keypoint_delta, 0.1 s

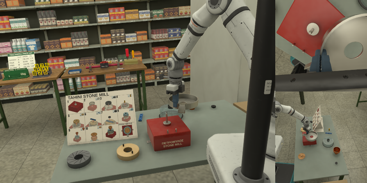R 169 435 1020, -1 100 0, 61 1 79, 2. Base. Camera 648, -3 32 95, 100 8 0

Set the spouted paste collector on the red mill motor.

R472487476508501501497500497
